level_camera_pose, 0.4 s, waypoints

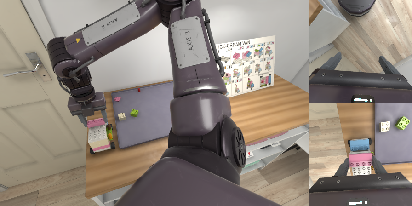R -228 431 355, -1 100 0, 95 0 30, 63. L -441 405 41, 0 100 0, -45 0 -89, 110. Base. Head -63 43. Camera 546, 0 68 73, 100 0 0
R443608339499600500595500530063 L390601260500600500455500411110 B500500500 E500500

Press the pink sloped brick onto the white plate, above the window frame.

R443612338500600500595500530053
